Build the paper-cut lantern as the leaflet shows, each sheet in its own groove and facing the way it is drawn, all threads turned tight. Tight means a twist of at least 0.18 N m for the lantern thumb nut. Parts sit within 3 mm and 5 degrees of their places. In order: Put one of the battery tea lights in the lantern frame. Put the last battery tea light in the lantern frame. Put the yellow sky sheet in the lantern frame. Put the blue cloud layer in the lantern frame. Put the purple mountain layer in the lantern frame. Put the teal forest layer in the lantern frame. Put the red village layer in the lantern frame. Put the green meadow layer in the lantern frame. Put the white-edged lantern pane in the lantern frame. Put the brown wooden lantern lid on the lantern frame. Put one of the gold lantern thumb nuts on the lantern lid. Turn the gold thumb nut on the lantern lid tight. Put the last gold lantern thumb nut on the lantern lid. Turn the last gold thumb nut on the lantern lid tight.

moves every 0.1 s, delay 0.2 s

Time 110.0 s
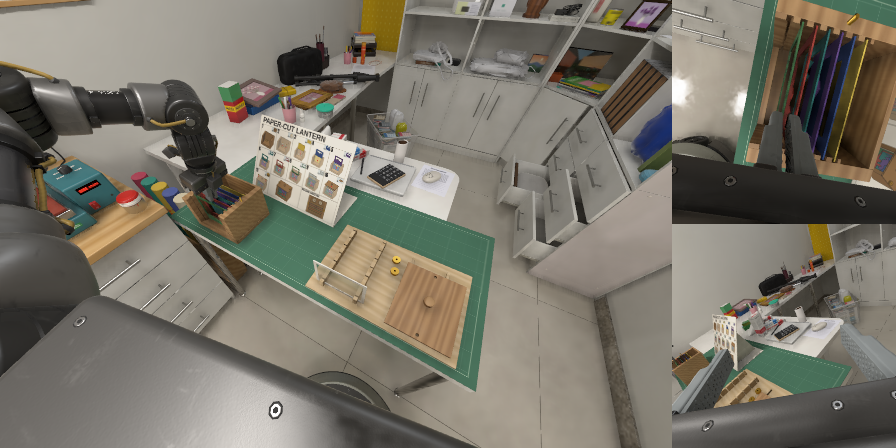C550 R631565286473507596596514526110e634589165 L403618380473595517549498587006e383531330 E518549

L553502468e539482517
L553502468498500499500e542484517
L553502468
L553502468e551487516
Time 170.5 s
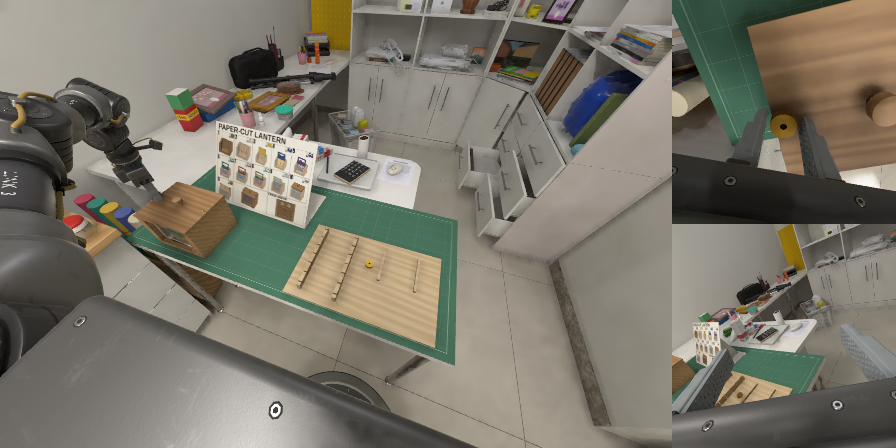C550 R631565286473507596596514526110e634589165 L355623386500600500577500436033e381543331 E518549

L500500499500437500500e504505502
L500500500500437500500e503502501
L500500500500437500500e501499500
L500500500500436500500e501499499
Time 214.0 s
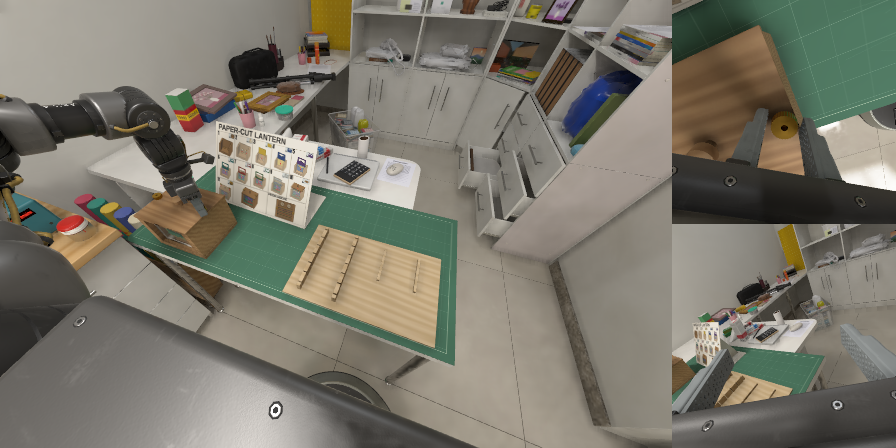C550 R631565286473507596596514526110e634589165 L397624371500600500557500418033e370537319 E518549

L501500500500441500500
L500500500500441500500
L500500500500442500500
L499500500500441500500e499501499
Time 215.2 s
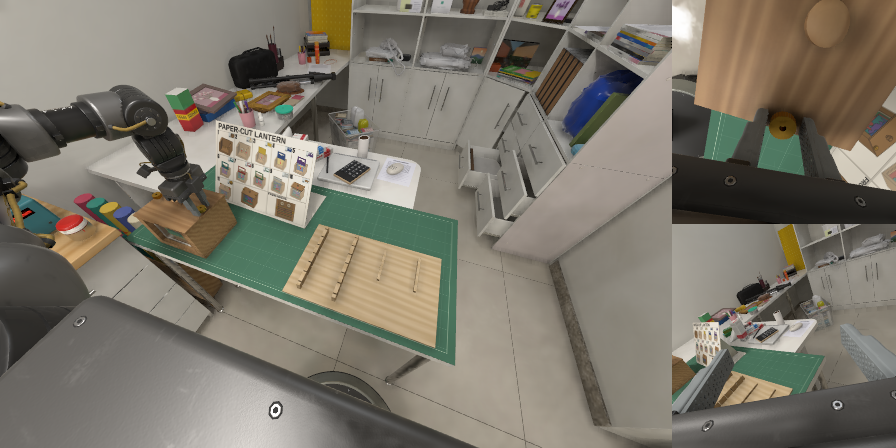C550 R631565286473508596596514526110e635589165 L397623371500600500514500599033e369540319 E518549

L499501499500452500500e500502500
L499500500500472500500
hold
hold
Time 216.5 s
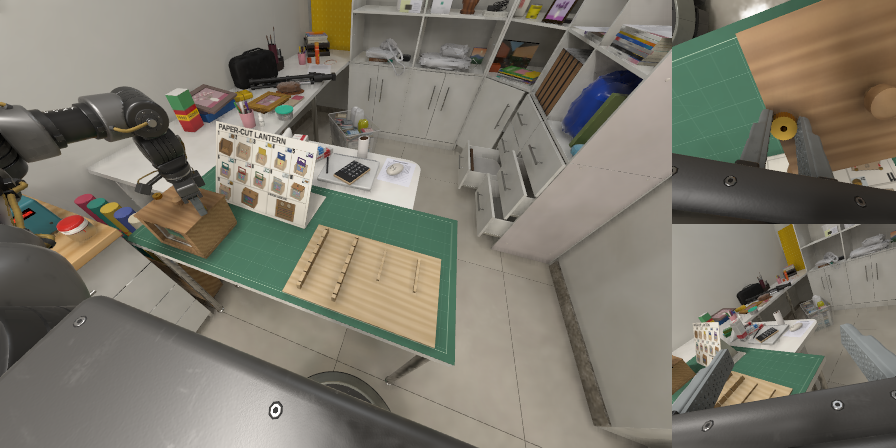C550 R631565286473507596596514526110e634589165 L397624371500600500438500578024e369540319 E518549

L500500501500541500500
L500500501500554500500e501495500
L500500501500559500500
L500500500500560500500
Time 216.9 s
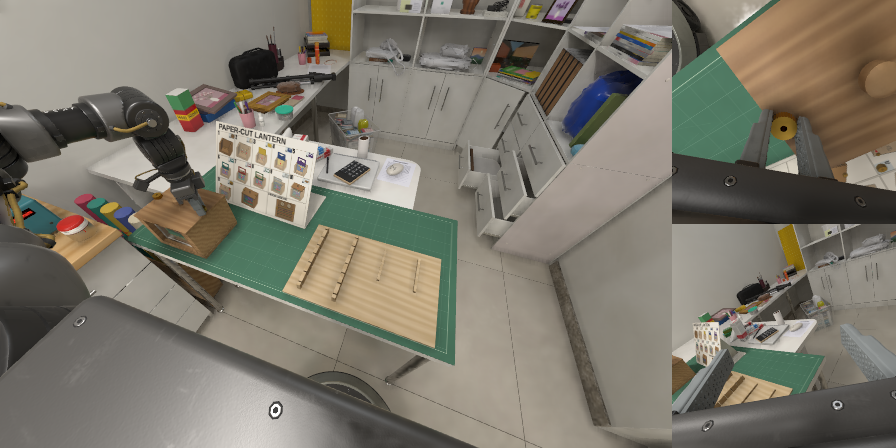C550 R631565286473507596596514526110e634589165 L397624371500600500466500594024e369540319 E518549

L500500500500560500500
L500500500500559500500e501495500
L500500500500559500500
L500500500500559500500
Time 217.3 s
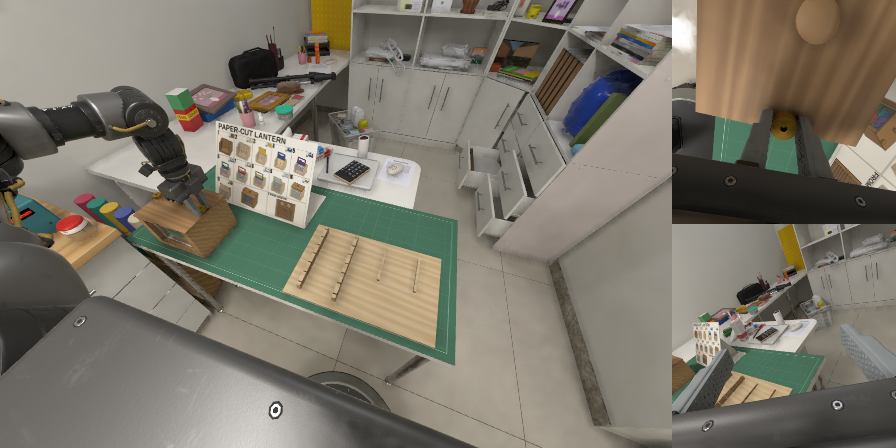C550 R631565286473508596596514526110e634589165 L397624371500600500541500591024e370539319 E518549

L500500500500559500500
L500500500500559500500
L499500499500559500500e501495500
L499500499500559500500
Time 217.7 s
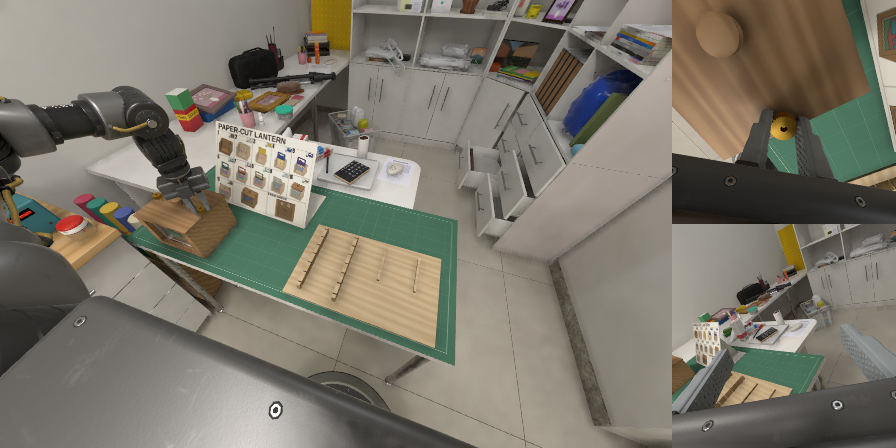C550 R631565286473507596596514526110e634589165 L397624371500600500593500538024e370537319 E518549

L499500499500559500500
L499500499500558500500e501495500
L499500499500559500500
L499500500501558500500
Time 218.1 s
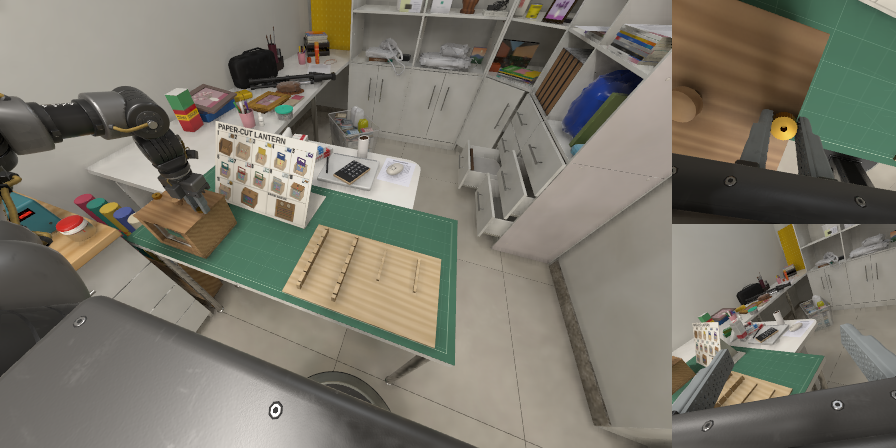C550 R631565286473507596596514526110e634589165 L397624371500600500593500463024e370536319 E518549

L498500500501559500500
L498499500501559500500
L498499500500559501500
L498499500500558501500
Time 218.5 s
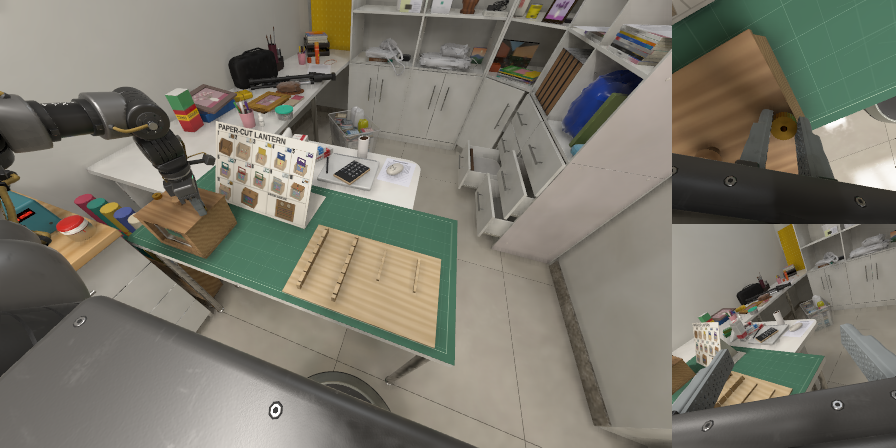C550 R631565286473507596596514526110e634589165 L397624371501600500542500409024e371535319 E518549

L498499500501556501500
L498499500501538501500
hold
hold
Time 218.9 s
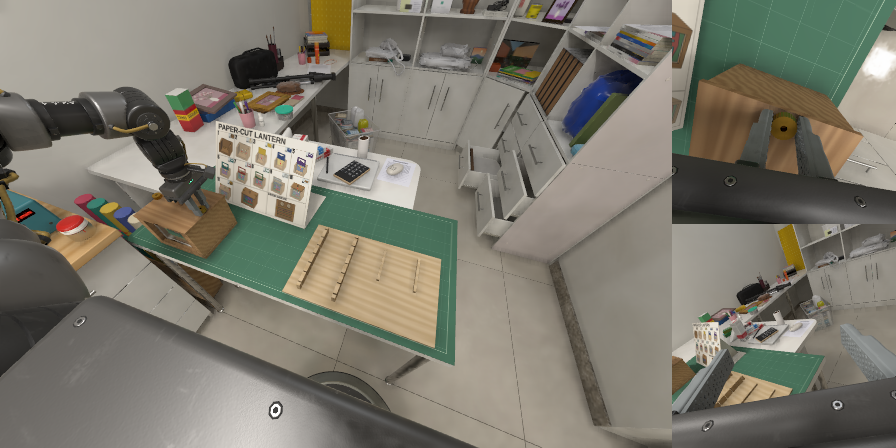C550 R631565286473507596596515526110e634589165 L397624370500600500470500405024e371534319 E518549

L498499501500500500500
hold
hold
hold
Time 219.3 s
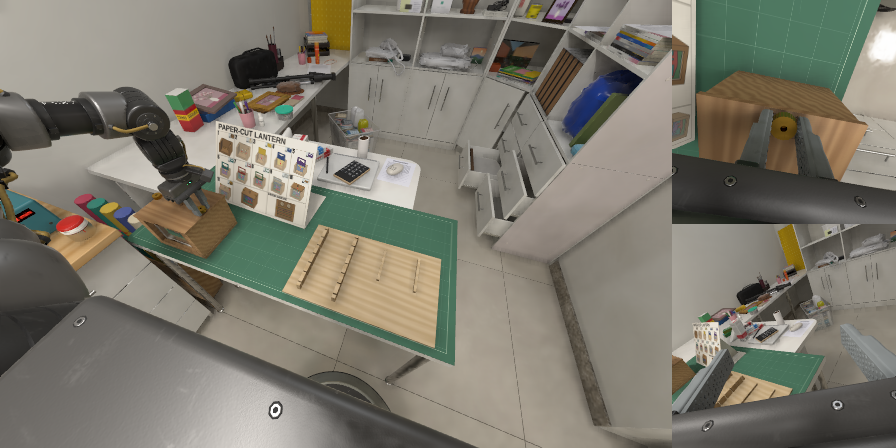C550 R631565286473507596596514526110e634589165 L397624370500600500463500407024e371533319 E518549

L498500501500499500510
L498500501500499500509
hold
hold
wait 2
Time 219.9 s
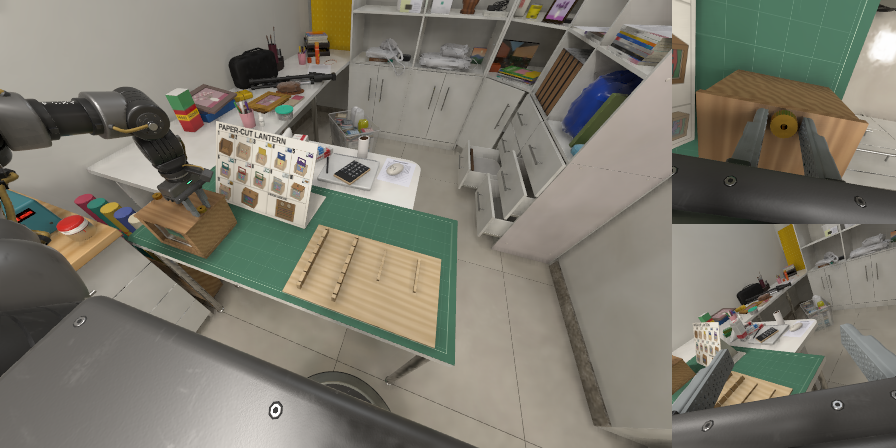C550 R631565286473507596596514526110e634589165 L397624371501600500463500407033e371534320 E518549

L501499500500489501500
L500499500500469500500
L500500500500451500500
L499500499500442500500
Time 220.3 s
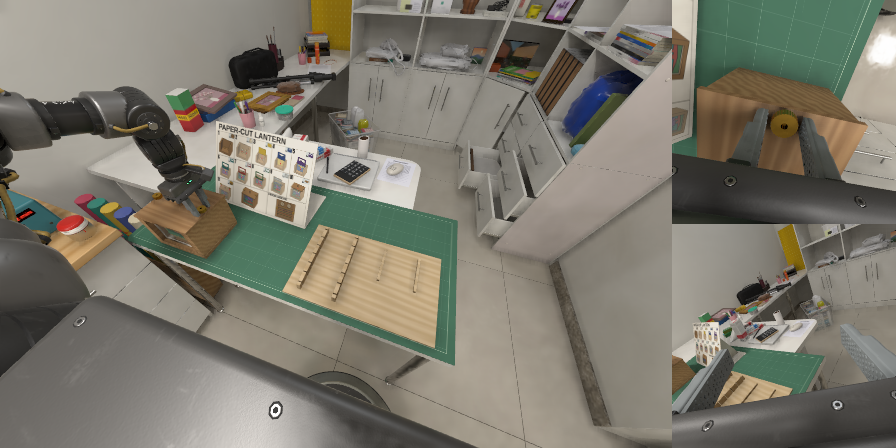C550 R631565286473507596596514526110e634589165 L397624371500600500466500406033e371534320 E518549

L500500499500440500500
L501500500500441500500e499501499
L500500500500442500500
L500500500500442500500
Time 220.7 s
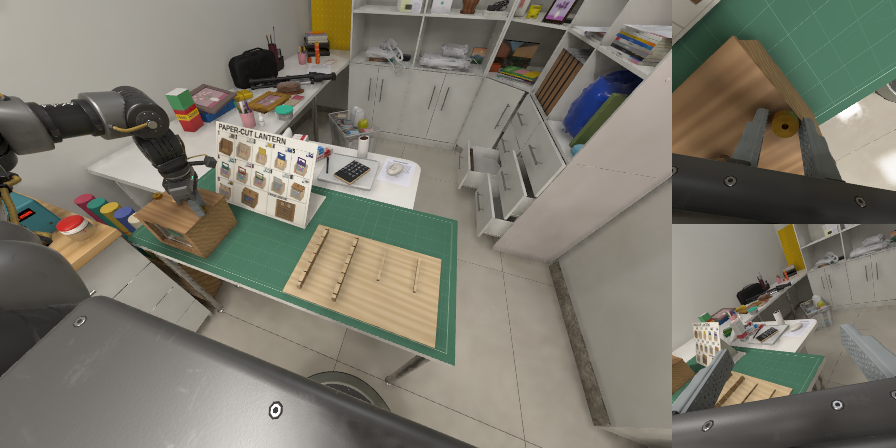C550 R631565286473507596596514526110e634589165 L397624371500600500542500409033e370536319 E518549

L500500499500441500500
L500501499500441500500
L500500500500441500500
L500500500500441500500e500501500
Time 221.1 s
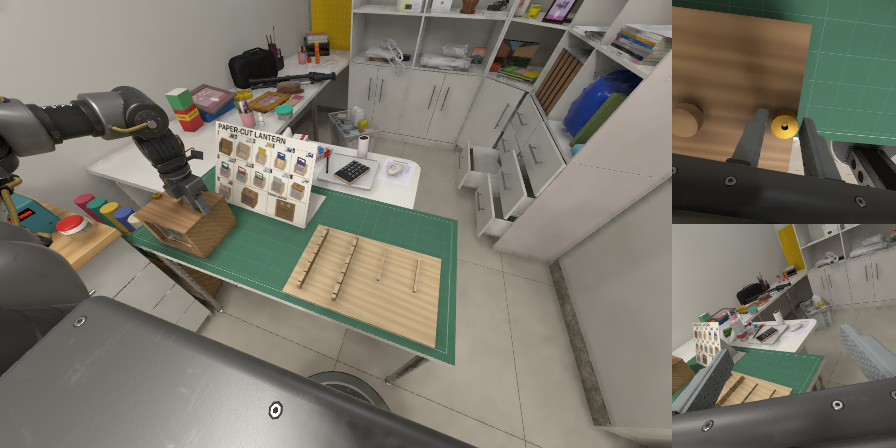C550 R631565286473507596596514526110e634589165 L397624371500600500589500454033e370537319 E518549

L501499500500441500500
L501499500500442500500
L500499500500442500500
L499501500500441500500
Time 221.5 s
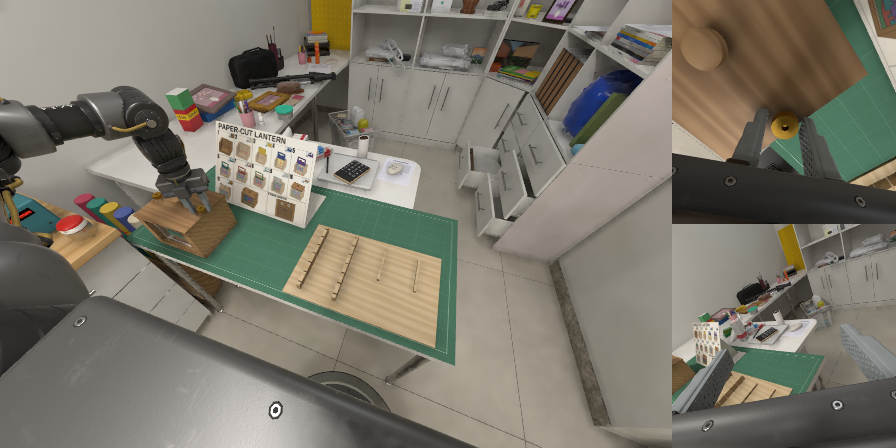C550 R631565286473507596596514526110e634589165 L397623370500600500593500538033e370538319 E518549

L500501500500441500500
L500500500500441500500e501500501
L500499500500441500500
L500499499500441500500
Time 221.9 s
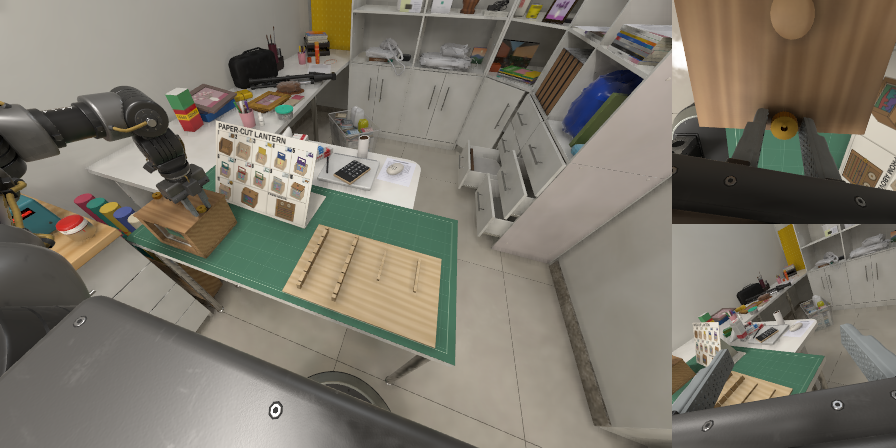C550 R631565286473508596596514526110e634589165 L397624371500600501542500591033e369540319 E518549

L501500499500441499500e500499500
L500500500500441499500
L500500500500452500500
L500500500500473500500
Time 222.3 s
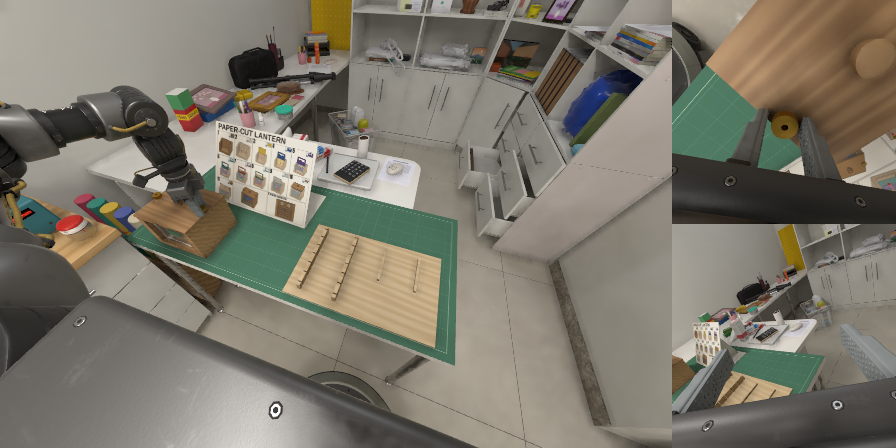C550 R631565286473507596596514526110e634589165 L397624370500600500467500594033e369540319 E518549

hold
hold
hold
L500500500500500500467
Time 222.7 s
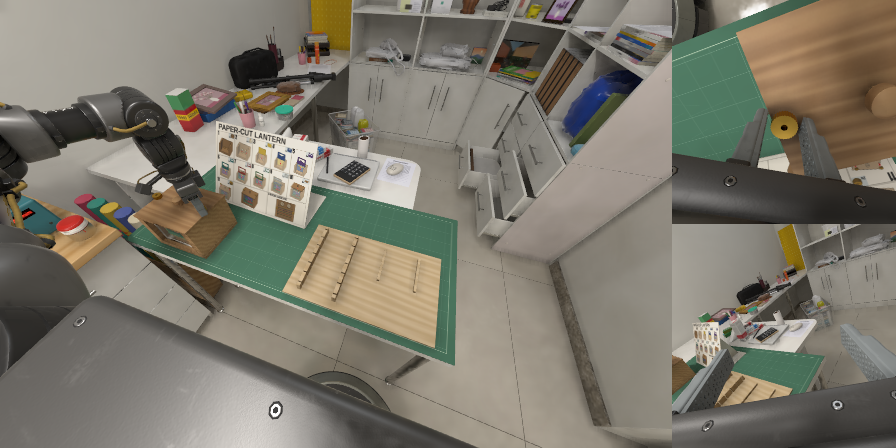C550 R631565286473507596596514526110e634589165 L397624370500600500438500578033e369541319 E518549

hold
hold
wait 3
L500500500500512500500
L500500500500532500500e501495500
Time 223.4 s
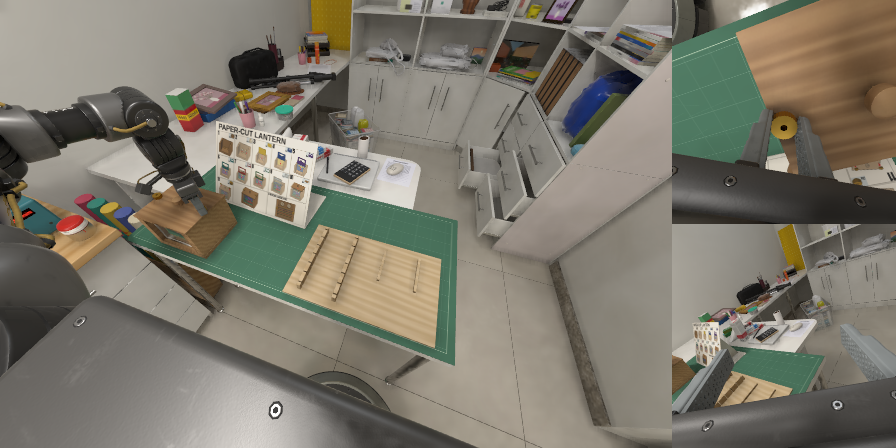C550 R631565286473507596596514526110e634589165 L397624370500600500438500578024e369541319 E518549

L500500500500550500500
L500500500500558500500
L500500500500558500500
L500500500500559500500e502494501
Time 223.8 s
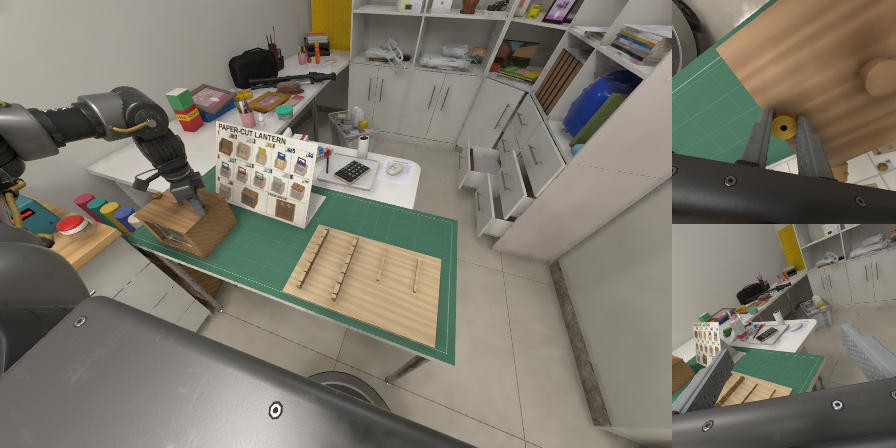C550 R631565286473507596596514526110e634589165 L397624371500600500467500595024e369539319 E518549

L500500500500559500500
L500500499500559500500
L500500499500559500500
L500500499500560500500
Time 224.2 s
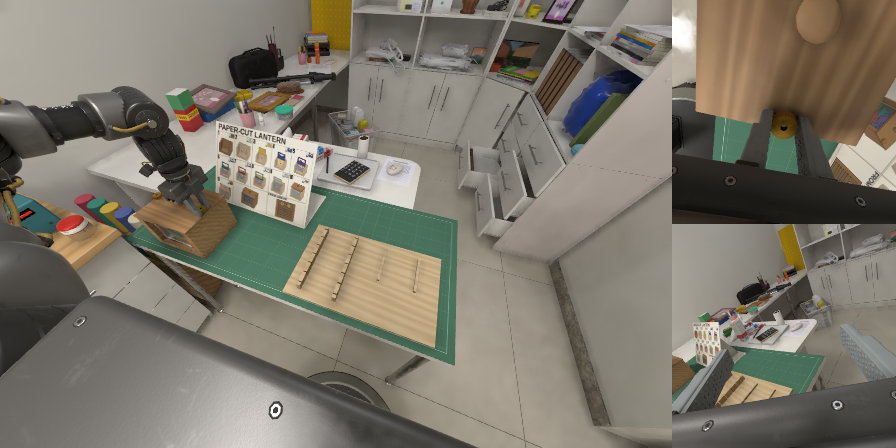C550 R631565286473507596596514526110e634589165 L397624371500600500541500591024e370538319 E518549

L500500499500559500500
L500500499500559500500e502495501
L500500499501559500500
L500500499501559500500
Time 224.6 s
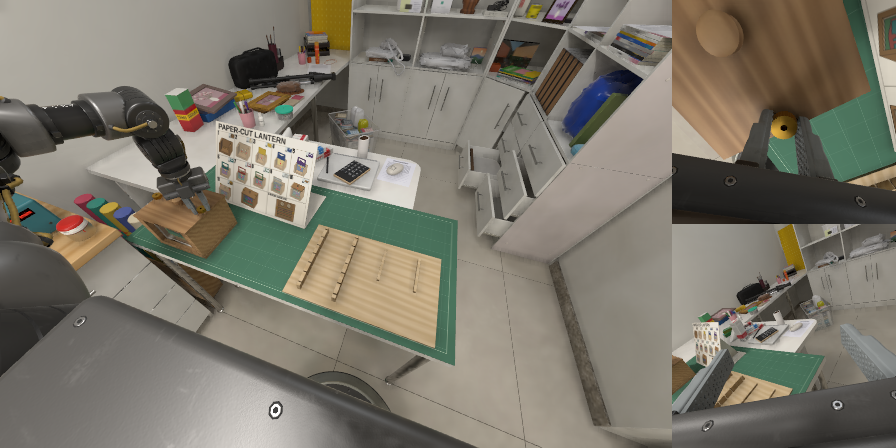C550 R631565286473508596596514526110e634589165 L397624370500600500593500538024e370537319 E518549

L500500499500559500500e501495500
L500500499500559500500
L500500499500559501500e500500500
L500500499500559501500
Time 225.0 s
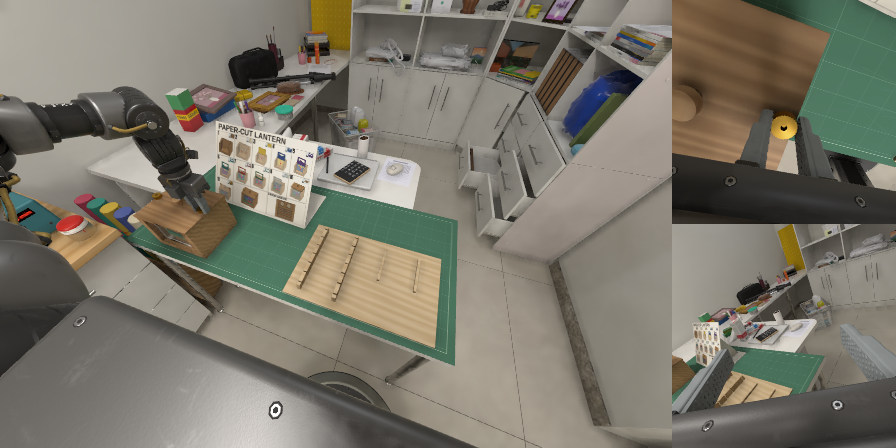C550 R631565286473508596596514526110e634589165 L397624371500600500593500464024e370535319 E518549

L500499499500558500500
L500499499500559500500
L500499499500559500500e502493500
L500499500500560500500e500499500
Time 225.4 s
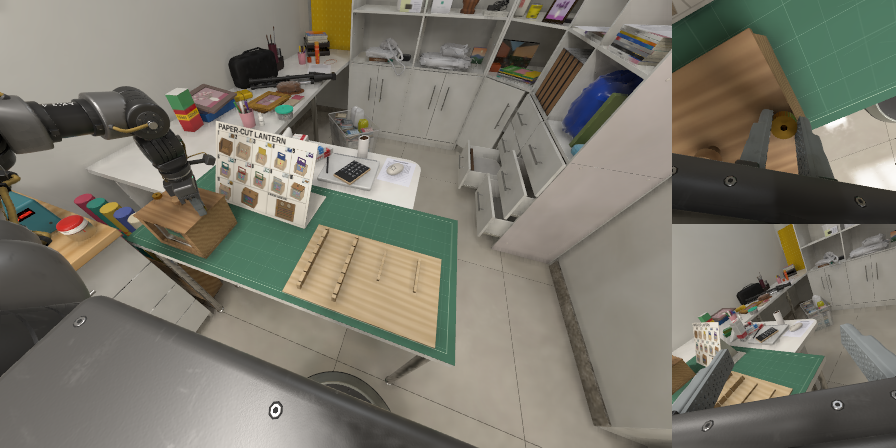C550 R631565286473508596596514526110e634589165 L397624370500600500550500414024e371535319 E518549

L499499500500548500500
L499499500500527500500
hold
hold
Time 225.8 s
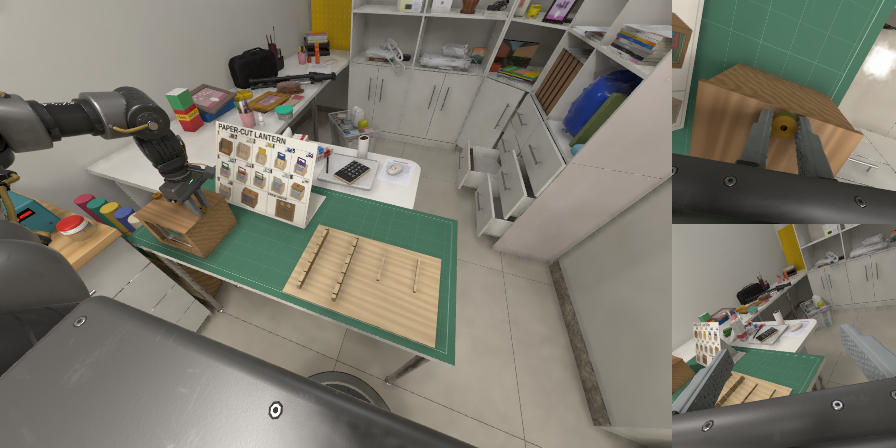C550 R631565286473508596596514526110e634589165 L397624370500600500471500404024e371535319 E518549

hold
L500499500500499500510
L500499500500499500509
hold
hold
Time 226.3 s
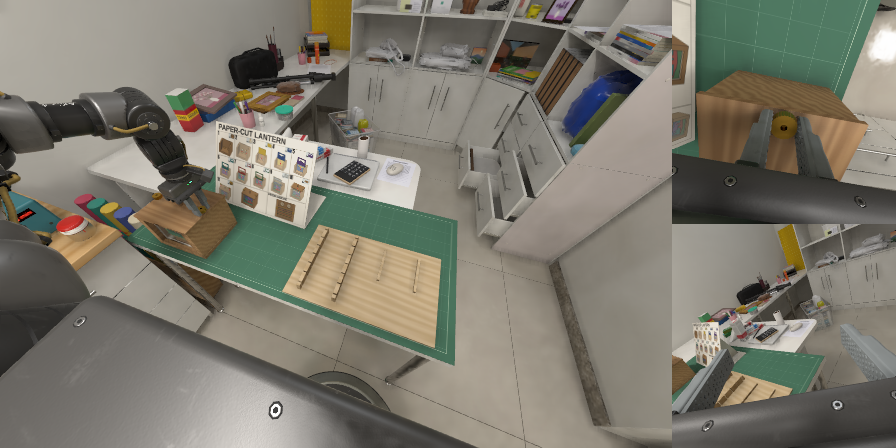C550 R631565286473507596596514526110e634589165 L397624370500600500463500407024e371535319 E518549

L500500500500489500500
L500500500500469500500
L499500500500451500500
L499500500500443500500
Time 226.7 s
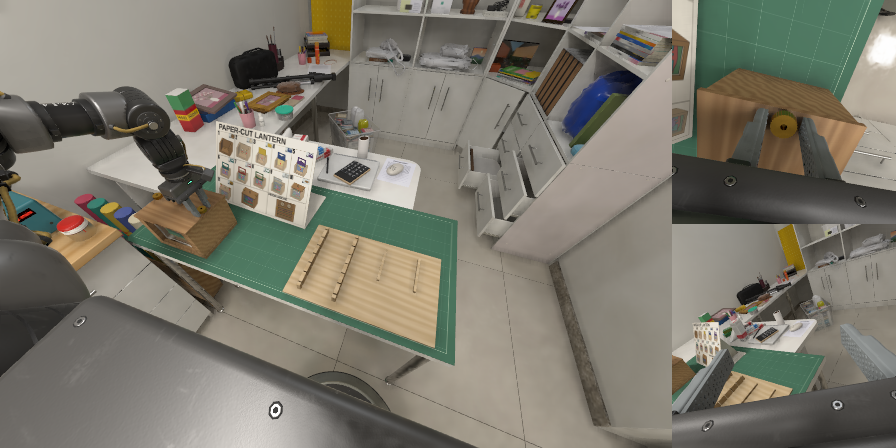C550 R631565286473507596596514526110e634589165 L397624370500600500471500404033e371535319 E518549

L499501500500441500500
L500500500500441500500e500501500
L500500500500441500500
L501499500500442500500
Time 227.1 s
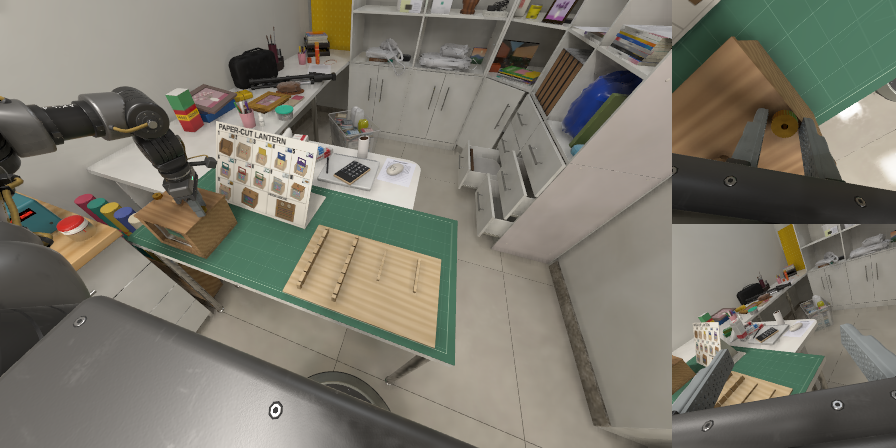C550 R631565286473507596596514526110e634589165 L397624371500600500542500409033e370537319 E518549

L500501499500441500500
L500501500500441500500
L500500500500442500500
L500500500500441500500e500501500
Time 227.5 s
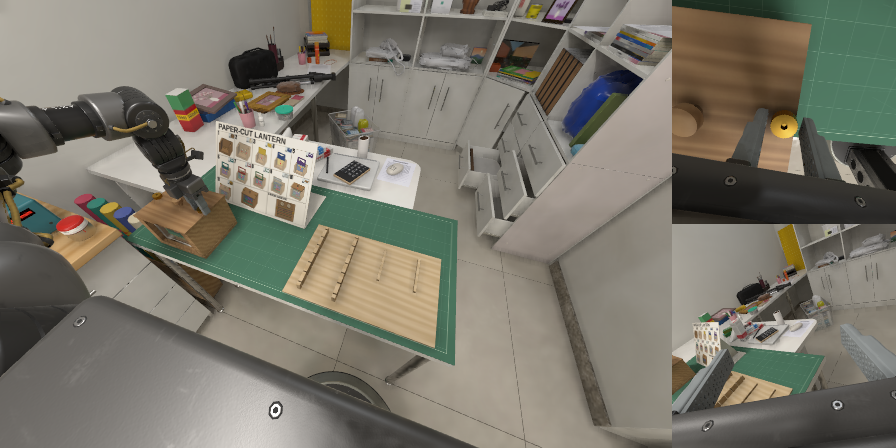C550 R631565286473507596596514526110e634589165 L397624370500600500593500463033e370538319 E518549

L500500500500441500500
L500500500500441500500
L500500500500441500500
L500500500500441500500
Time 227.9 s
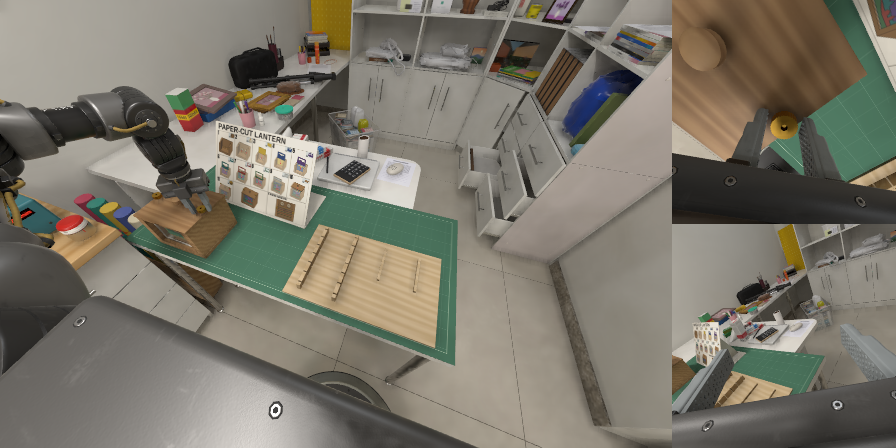C550 R631565286473507596596514526110e634589165 L397624371500600500593500537033e370539319 E518549

L500500500500441500500e500500500
L500500500500441500500e502494501
L500500500500442500500
L501500500500442500500
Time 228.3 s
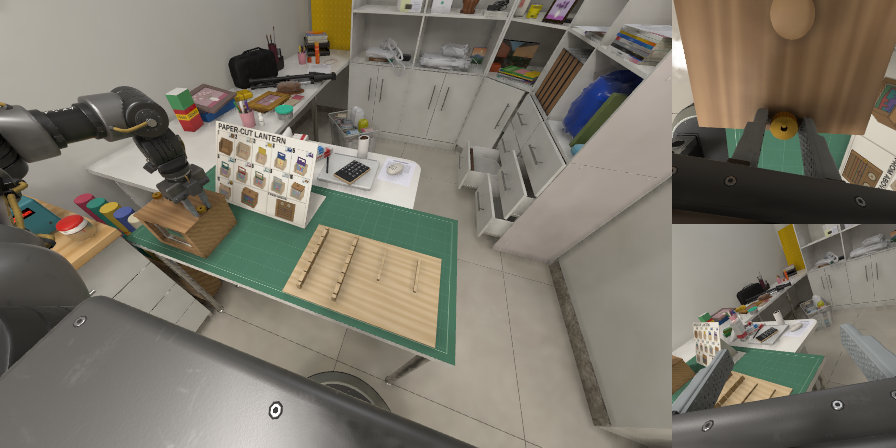C550 R631565286473508596596514526110e634589165 L397624371500600500541500591033e369541319 E518549

L500500500500441499500
L500500500500441499500
L499500500500453500500e500499500
L500500500500473500500
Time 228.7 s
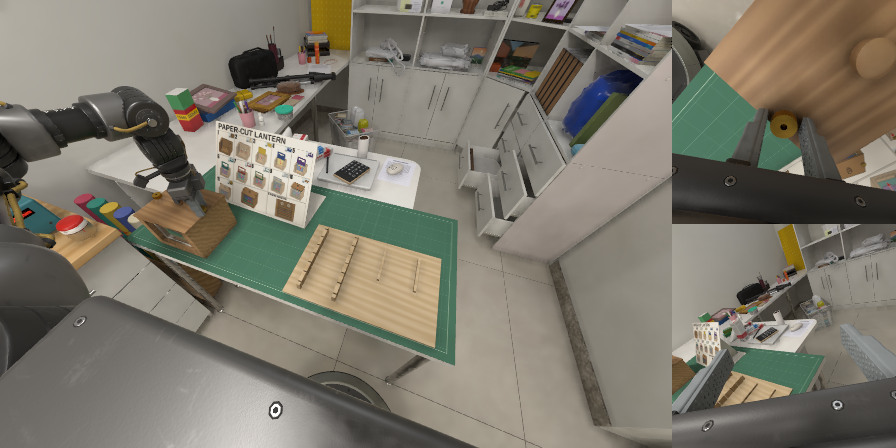C550 R631565286473507596596514526110e634589165 L397624371500600501467499594033e369540319 E518549

hold
hold
hold
L499500499499500500467
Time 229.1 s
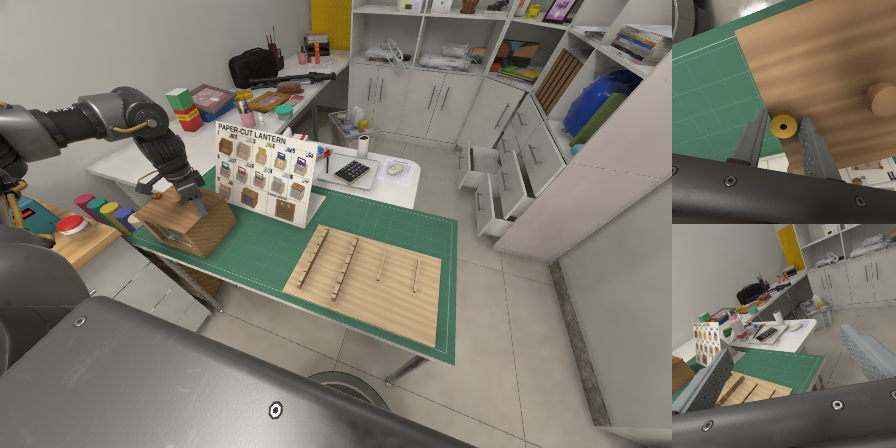C550 R631565286473507596596514526110e634589165 L397624371500600501438500578033e369540319 E518549

hold
L500500500
hold
L500500501501504500500
L500500501501522500500
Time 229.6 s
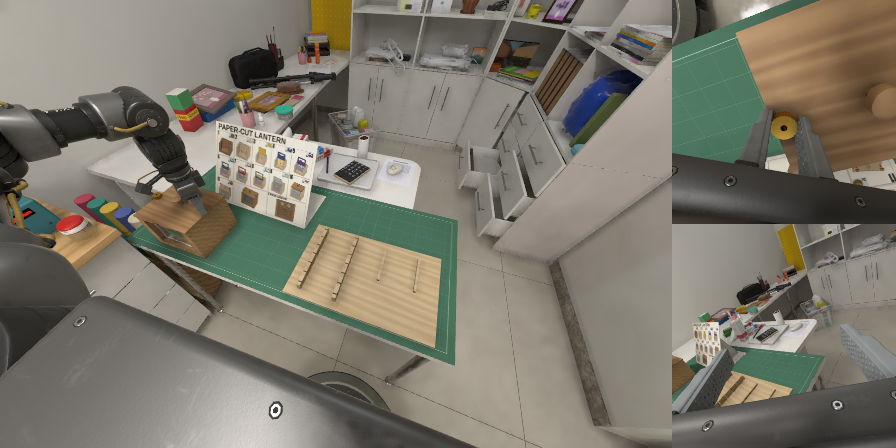C550 R631565286473507596596514526110e634589165 L397624370500600500438500578025e369540319 E518549

L500500501500543500500
L500500501500558500500
L500500500500562500500
L500500500500561500500e501494500
